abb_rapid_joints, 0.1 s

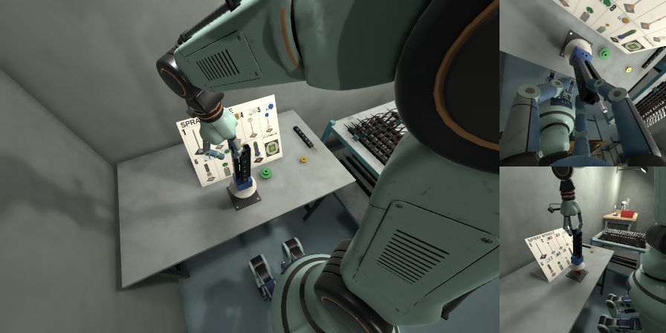R joints -23 1 107 -17 68 121, 363 96 324, 0 -21 -98, -1 -98 21, 27, tips 0 -31 147, 16 5 150, -16 5 150. Torso joints 192. Base. Camera 42 181 729, 51 -23 -83, -41 -91 0
MoveAbsJ [-23.0,0.6,107.4,-16.7,68.1,120.6], vmax, fine, tool0;
g_MoveTo 27.0;
Set_thumb [0.0,-31.0,146.9];
Set_index [15.5,5.5,149.7];
Set_middle [-16.4,4.6,149.6];
Set_torso [191.7];
Set_base [0.0,0.0,0.0];

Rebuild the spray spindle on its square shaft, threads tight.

MoveAbsJ [-23.0,1.0,108.0,-16.9,67.2,120.9], vmax, fine, tool0;
g_MoveTo 12.0;
Set_index [2.0,3.6,144.6];
Set_middle [-3.0,3.4,144.6];
Set_base [-0.1,-0.1,0.0];
